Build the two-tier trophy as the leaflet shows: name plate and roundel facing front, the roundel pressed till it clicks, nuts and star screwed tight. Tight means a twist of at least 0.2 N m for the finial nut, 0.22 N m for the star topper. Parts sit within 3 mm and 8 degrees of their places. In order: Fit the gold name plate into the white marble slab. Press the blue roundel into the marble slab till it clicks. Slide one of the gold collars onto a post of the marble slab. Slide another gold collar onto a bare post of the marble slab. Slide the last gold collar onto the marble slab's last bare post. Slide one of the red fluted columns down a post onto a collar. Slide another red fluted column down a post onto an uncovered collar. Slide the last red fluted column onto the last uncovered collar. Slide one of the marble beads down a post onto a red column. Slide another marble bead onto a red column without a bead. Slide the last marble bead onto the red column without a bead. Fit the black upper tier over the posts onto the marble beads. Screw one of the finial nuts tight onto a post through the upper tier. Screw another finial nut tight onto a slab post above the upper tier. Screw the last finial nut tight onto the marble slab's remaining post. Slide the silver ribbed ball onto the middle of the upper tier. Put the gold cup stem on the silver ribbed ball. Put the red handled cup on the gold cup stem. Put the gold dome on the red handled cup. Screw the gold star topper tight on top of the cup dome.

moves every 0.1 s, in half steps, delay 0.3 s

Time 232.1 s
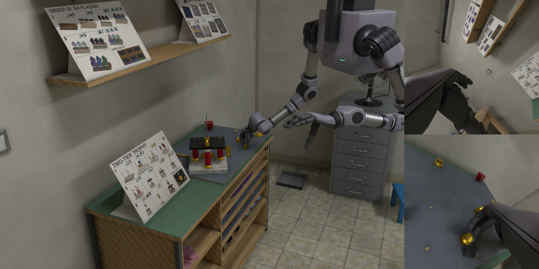C522 R552732769500600499461501592036t515522624i523572626m505572626r489540566l473538559e633642744 L580633570429565474568573500096t515512623i526395624m505394625r484394622l460398603e705636607

hold
Rt500503501i500495500m500496500
Rt500504501i499494500m500494500
Rt500505500i499494500
Rt500506500i499494500m500494500
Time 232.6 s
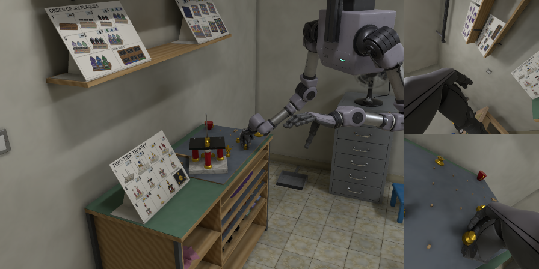C522 R552734769500600499461501592036t515522624i523572626m505572626r489540566l473538559e632642743 L580633570429565474568574500096t515512623i526395624m505394625r484394622l460398603e705636607

Rt500506500i499494500m500494500
Rt500503500m500494500
R500494500i500497499m500499499
R500484500t501513496i499493497m500495497r500500499l500500499
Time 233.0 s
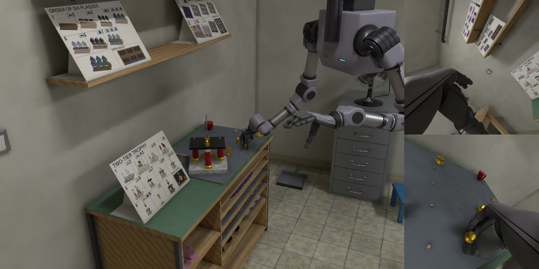C522 R553733769500600499461500592025t515526625i522566626m505566626r489540566l473538559e632642743 L580633570429565474568573500096t515512623i526395624m505394625r484394622l460398603e705636607

R500470500t503525492i499488496m500491495r500500497l500500497
R500458500t504531488i499484495m500487495
R502458500m500487495r500500497
R500466500i499483494r500500497l500500498
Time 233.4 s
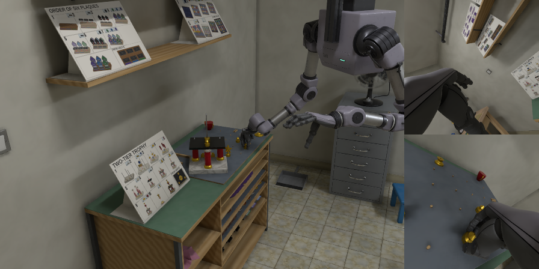C522 R552732769500600500461500592021t514527625i522564626m505563625r489540565l473538559e633642744 L580633570429565474568574500096t515512623i526395624m505394625r484394622l460398603e705636607

R500480500m500487494l500500498
Rr500500497l500500498
Rr500501497l500501498
R500500500
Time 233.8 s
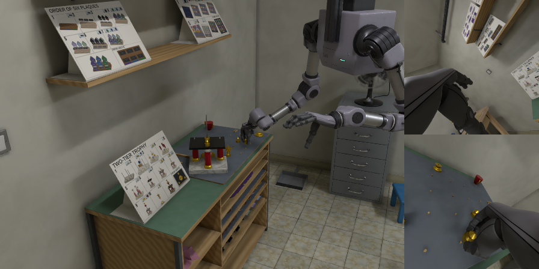C522 R553724769500600500461500592019t514530624i522564626m505563625r489540562l473538556e637641747 L580633570429565474568573500096t515512623i526395624m505394625r484394622l460398603e705636607

Rr500501498l500501498
hold
hold
R500502500t504528489r500501499l500501499
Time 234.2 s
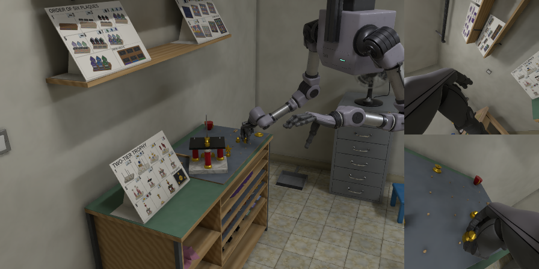C522 R553723769500600499461500592019t514530624i522564626m505562625r488541558l473539553e637641748 L580633570429565474568573500096t515512623i526395624m505394625r484394622l460398603e705636607

hold
hold
hold
R490490490500488500500
R482478479500474500500
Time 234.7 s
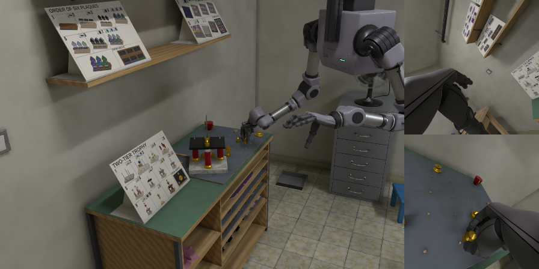C522 R553723769500600499461500592019t514530624i522564626m505562625r488542556l472540552e637641748 L580633570429565474568574500096t515512623i526395624m505394625r484394622l460398603e705636607

R477472474500464500500
R477470474500460502500
R475470474500460502500
R477472474500460500500
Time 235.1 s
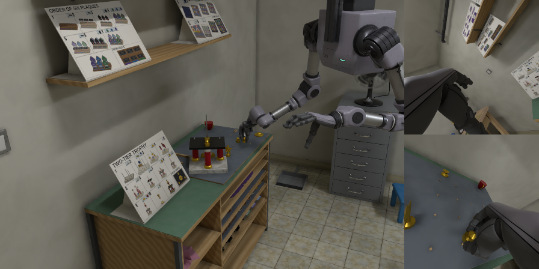C522 R550720766500600500451500587019t514530624i522564626m505562625r488542556l472540551e638640748 L580633570429565474568574500096t515512623i526395624m505394625r484394622l460398603e705636607

R475472474500462500500
R475470474500462502500
R475470474498460502500
R477470474498460500500
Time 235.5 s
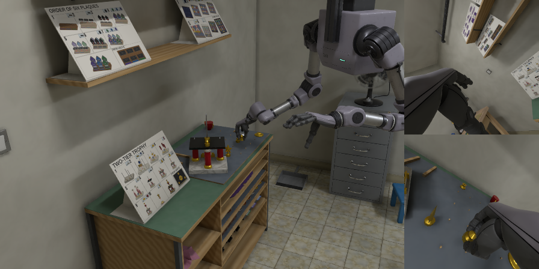C522 R545714760500600500426500567019t514530624i522564626m505562625r488542556l472540551e641639751 L580633570429565474568574500096t515512623i526395624m505394625r484394622l460398603e705636607

R477470474500462500500
R476470472500460502500
R476470472500460502500
R475470474498460500500
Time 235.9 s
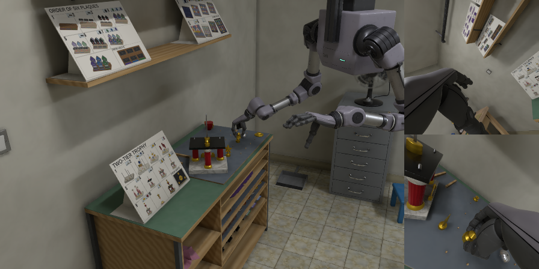C522 R541708755500600499412500547019t514530624i522564626m505562625r488542556l472540551e641638754 L580633570429565474568574500096t515512623i526395624m505394625r484394622l460398603e705636607

R473468473498460500500
R473468473500460500500
R478470472500462500500
R478470472498462500500
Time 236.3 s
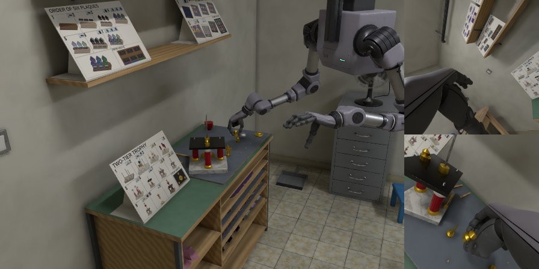C522 R535701749499600499401500516019t514530624i522564626m505562625r488542556l472540551e638636758 L580633570429565474568574500096t515512623i526395624m505394625r484394622l460398603e705636607

R475470474498462500500
R473470473500460502500
R475474474500460500500
R476476472500460500500
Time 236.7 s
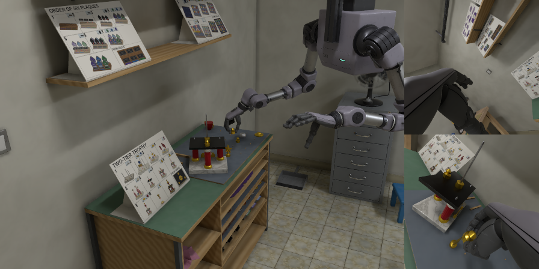C522 R531696744500600499400500492019t514530624i522564626m505562625r488542556l472540551e635635761 L580633570429565474568573500096t515512623i526395624m505394625r484394622l460398603e705636607

R474478471498460500500
R472482469498460500500
R472488469500462500500
R470490469500462500500
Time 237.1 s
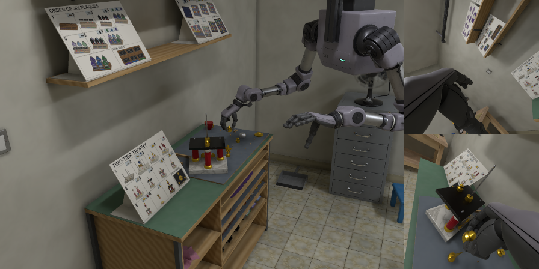C522 R525690738499600499407499464019t514530624i522564626m505562625r488542556l472540551e628633764 L580633570429565474568574500096t515512623i526395624m505394625r484394622l460398603e705636607

R469494466498460500500
R469496466498460500500
R469500464500460502500
R471502467500462502500
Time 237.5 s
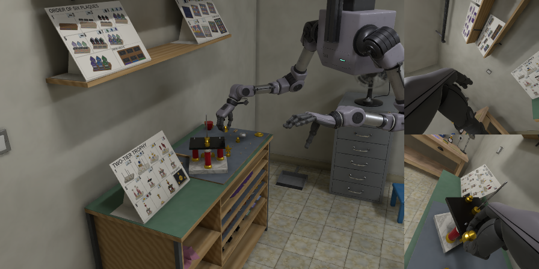C522 R520688731500600499420499440019t514530624i522564626m505562625r488542556l472540551e619633762 L580633570429565473568573500096t515512623i526395624m505394625r484394622l460398603e705636607

R475508476500472500500
R483512484500482500500
R494512490500490500500
hold
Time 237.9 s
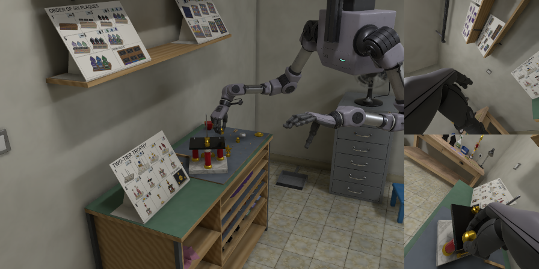C522 R514688724499600498440498420019t514530624i522564626m505562625r488542556l472540551e608634755 L580633570429565473568574500096t515512623i526395624m505394625r484394622l460398603e705636607

hold
hold
R500508500
R500516500502500498500
R500518500
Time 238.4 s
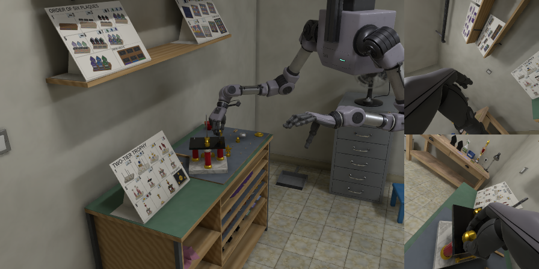C522 R512690722500600498445498417019t514530624i522564626m505562625r488542556l472540551e603634751 L580633570429565474568574500096t515512623i526395624m505394625r484394622l460398603e705636607

R498514500
hold
R500504500i499482493l500500499
hold
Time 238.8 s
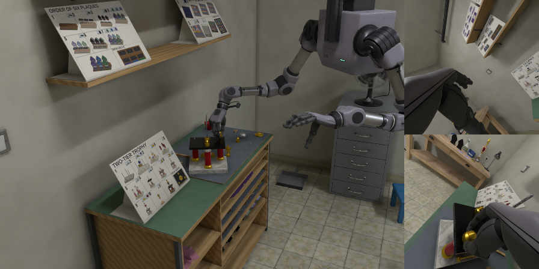C522 R512693722501600499445499417019t514530624i522564626m505562625r488542556l472540551e603634750 L580633570429565474568573500096t515512623i526395624m505394625r484394622l460398603e705636607

hold
R500502500500548500500
R500502500500594498500
R502500500500614500500
R500500500502618500500
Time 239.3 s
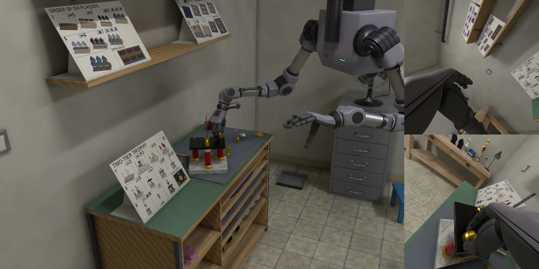C522 R512694722501600499442500418018t515530624i522564626m505562625r488542556l472540551e605636749 L580633570429565474568574500096t515512623i526395624m505394625r484394622l460398603e705636607

R500500500502618500500
R500500500502618500500
R500500500502616500500
R500500500502616498500
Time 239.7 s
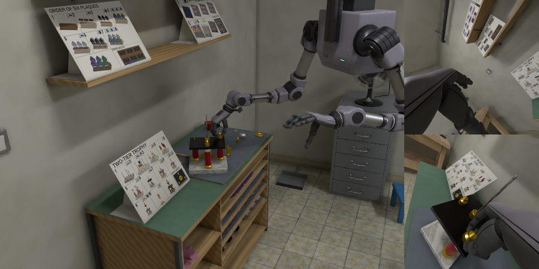C522 R512694722501600498403501475018t514529624i522563625m505562625r488542556l472540551e615641740 L580633570429565474568573500096t515512623i526395624m505394625r484394622l460398603e705636607

R500500500502618498500
R500500500502618498500
R500500500502620498500
R500500500500620498500
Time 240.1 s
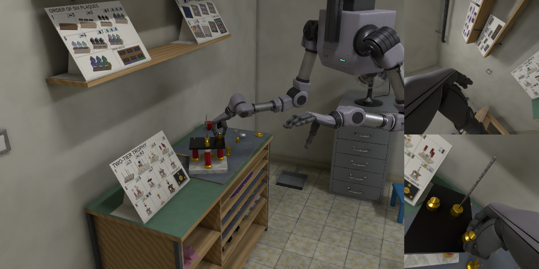C522 R512694722500600498416501554019t514529624i522563625m505562625r488542556l472540551e614643721 L580633570429565473568574500096t515512623i526395624m505394625r484394622l460398603e705636607

R500500500500618498500
R500500500500610498500
R500498500503572497500
R500498500500530498500
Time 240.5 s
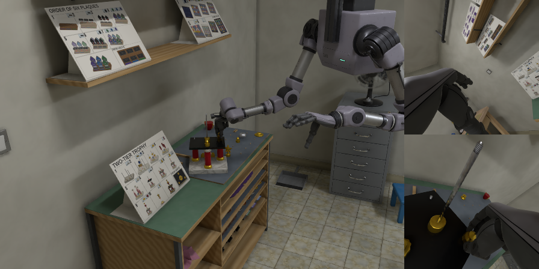C522 R512694722499600498484502599019t514529624i522563625m505562625r488542556l472540551e598637709 L580633570429565473568574500096t515512623i526395624m505394625r484394622l460398603e705636607

hold
hold
Rt505522493i499487496m500491497
Rt501508498i500496499m500497499
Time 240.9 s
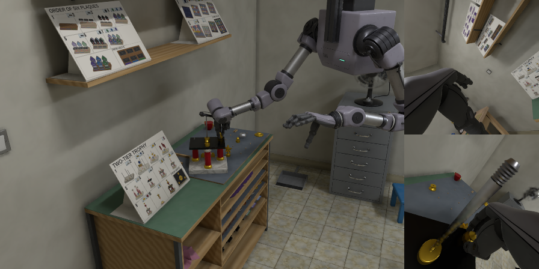C522 R512694722499600499535501594019t513529624i522563625m505562625r488542556l472540551e583629706 L580633570429565474568574500096t515512623i526395624m505394625r484394622l460398603e705636607

Rt499500500i500501500m500501500
Rt499499500
R500500500
Rt500500499i500501500m500501500
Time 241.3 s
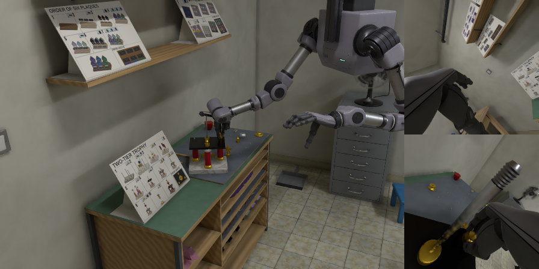C522 R512694722499600499536501593021t514528625i522564626m505563625r488542556l472540551e583628706 L580633570429565474568574500096t515512623i526395624m505394625r484394622l460398603e705636607

Rt500498500i500503500m500503500
Rt500497500m500504500
hold
Rt501499500m500501500r500499503l500499503
Rt501501500r500498506l500499504
R498504502t501502500r500498507l500499505
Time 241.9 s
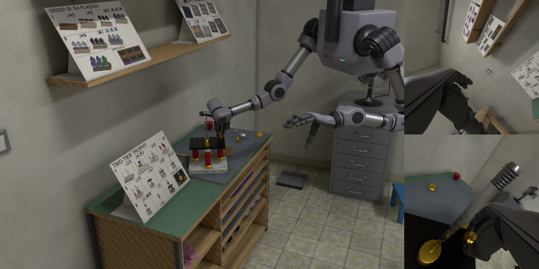C522 R512694722499600499536501593027t513525624i522567626m505566625r488542556l472540551e583628706 L580633570429565474568573500096t515512623i526395624m505394625r484394622l460398603e705636607

R496508501502492498500t501502500r500499506l500499505
R496506499502454500500r500500504l500499504
R498502498500412500500l500499503
R504504499500388500500r500500501
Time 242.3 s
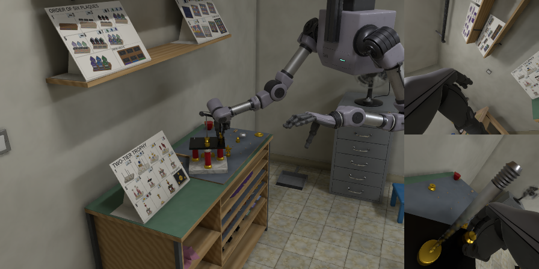C522 R512694722499600499536501593028t514525624i522568626m505567625r489540562l473539554e583628706 L580633570429565474568573500096t515512623i526395624m505394625r484394622l460398603e705636607

R502500498500384500500
R500500498500382502500
R502500498500380502500
R502500500500382502500
